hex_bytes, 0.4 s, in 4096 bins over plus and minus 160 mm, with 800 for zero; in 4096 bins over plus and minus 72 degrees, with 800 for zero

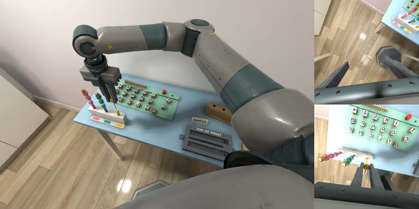R -198 451 369, 0 100 0, 98 0 -22, 20. L -554 261 114, 0 100 0, 94 0 35, 128. Base. Camera 650, 0 80 60, 100 0 0

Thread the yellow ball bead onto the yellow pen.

80B805A07800800800E16800800800800800800000800800800
